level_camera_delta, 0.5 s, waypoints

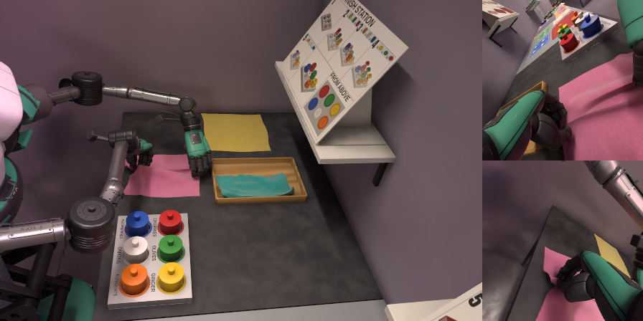R -268 879 996, 0 100 1, 13 -1 99, 0, tips 18 48 121, 22 59 126, 4 55 124, -13 52 122, -28 54 110. L -78 899 1021, 3 100 -2, -37 3 93, 23, tips 15 -30 123, 21 -70 125, 4 -67 125, -13 -66 121, -28 -68 109. Base. Camera 1694, 6 64 77, 100 -10 0

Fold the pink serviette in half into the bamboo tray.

R501501501500500500500t500510496i499486495m500496498r500500500l500500500 L498507503501500501477t502481494i500513497m500507498r500503500l501504500 B500500500
